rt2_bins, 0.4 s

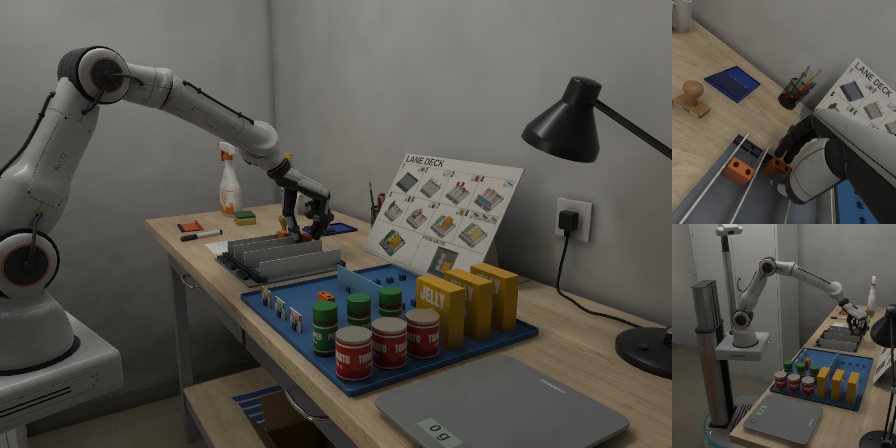R 761 30 64, 1 0 -100, 97 -25 1, 28, tips 21 42 177, 34 91 178, 10 91 178, -15 60 83, -31 57 75. Base. Camera -159 -1023 423, 68 70 -23, 71 -70 -2

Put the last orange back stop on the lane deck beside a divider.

0 111 107 152 128 128 128 196 128 128 128 128 128 128 128 128 128 128 127 134 129 127 133 128 128 128
